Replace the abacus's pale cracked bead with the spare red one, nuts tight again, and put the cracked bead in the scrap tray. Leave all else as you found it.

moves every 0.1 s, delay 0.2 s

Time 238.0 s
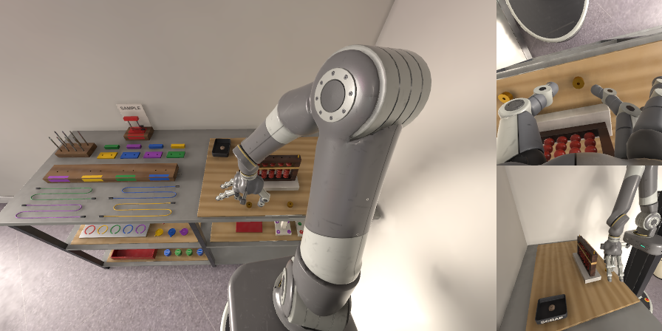C549 R500677356500600500403500526053t500454676i530624657m500530678r470625657e535530307

Rt500512500m500498500
Rt500512500
Rt500502500i500499501m500495499r500499501
Rt500502500i500501500m500499500r500499500
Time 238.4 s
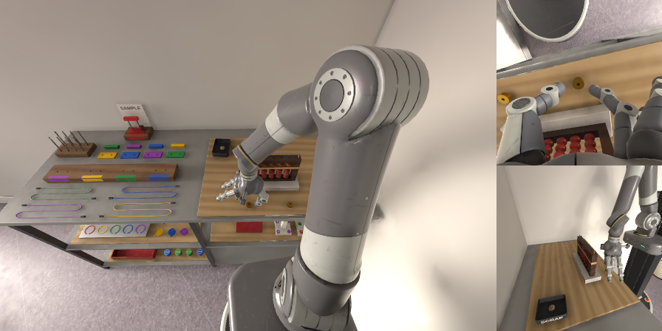C549 R500677356500600500403500526039t500465676i530624657m500528678r470625657e535530307

Rt500501500m500498500
Rt500505499i500497503m500495499r500499501
Rt500501500i500499500m500501500r500503497
Rt500503500m500503500r500503497
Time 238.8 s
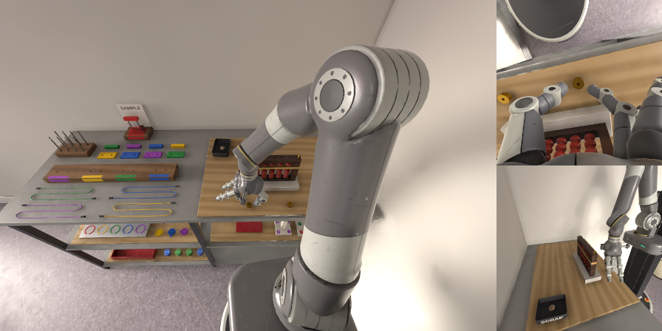C549 R500677356500600500403500526034t500468676i530624658m500525678r470620661e535530307

Ri500503497r500504496
R500501500r500505496
R500506500r500505496
R501510499t500504500i500504497m500496500
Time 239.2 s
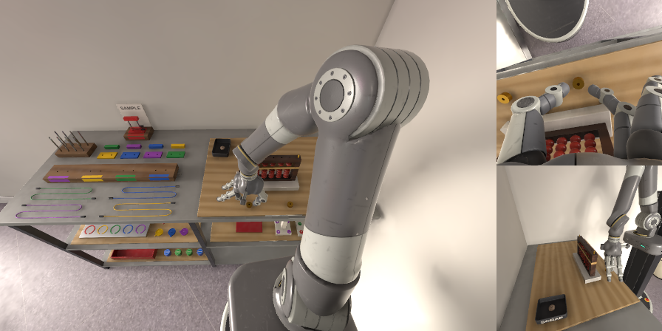C549 R500677356500600500403500526034t500470676i530621660m500527678r470621660e535530307

R501512499t500505500
R500511499
R500507499t500505500m500496500
Rt500504500m500496500
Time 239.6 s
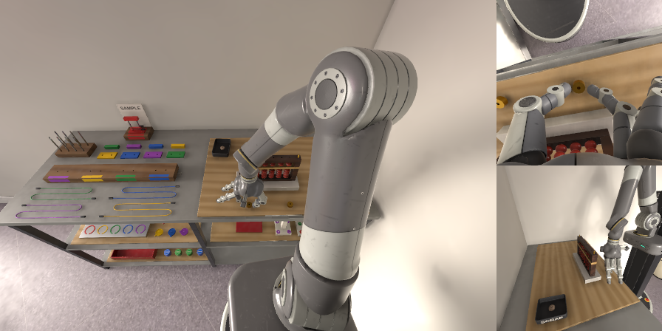C549 R500682356500600500403500526026t500474676i530624657m500524678r470623658e535532311

Rt500504500m500496500
Rt500501499m500498499
Rt500504499i500496504m500494498r500499501
Rt500506498i500493506m500489496r500495505
R500499500i500493506r500491507
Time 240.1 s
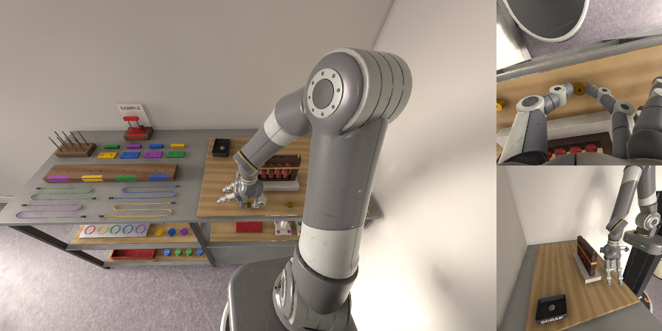C549 R500683356500600500403500526022t500476676i530625657m500522678r470623658e535532312

R500491500t500507497i500492506m500489496r500491507
R500482501500499500500t500508498i500492506r500492506
R499471505500492500500i500492506r500492505
R498462510500484500500t500507498i500492505r500492505
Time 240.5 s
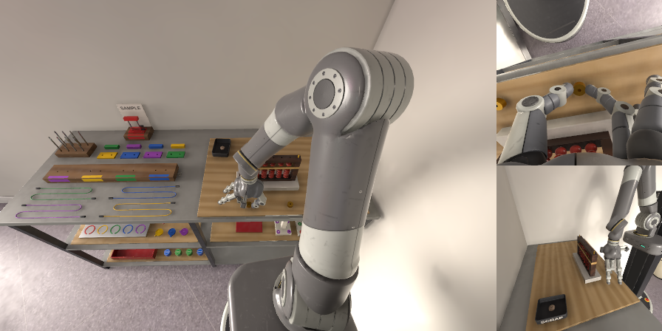C549 R500680356500600500403500526020t500477675i530616664m500521677r470614665e535531308

R497455515500477500500i500492505r500492505
R496452518500471500500i500492505r500492505
R495451519499469500500i500492505r500493504
R495452520499469500500
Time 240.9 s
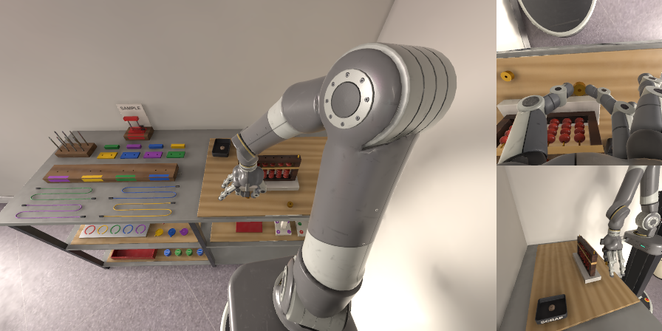C549 R499660362500600501400500492020t500478676i530605671m500521677r470604672e537526297

R495454522500468500500
R495458523500466500500
R493465527500463500500r500498501
R493472531500460500500
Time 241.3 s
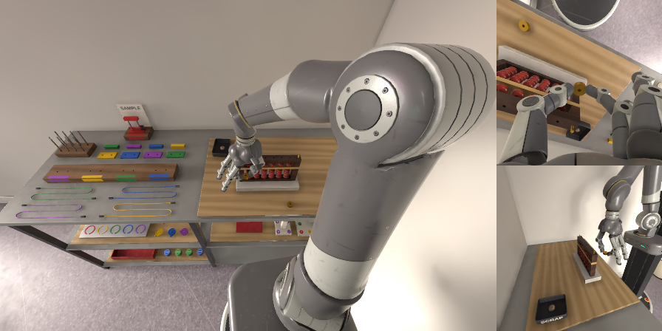C549 R496639371500600500417500445020t500478676i530600675m500521677r470599675e537525293

R492479533500459500500
R493486531500463500500e513513532
R495496520500475500500
R498504510500488500500
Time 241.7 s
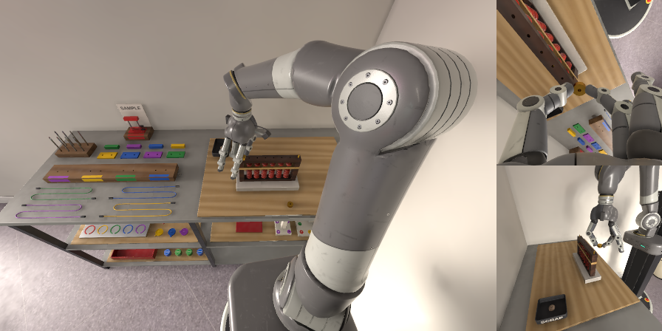C549 R493629384500600500463499407020t500478676i530600675m500521677r470598675e542529304

R498504503501495500500
hold
hold
R501500500500501500500
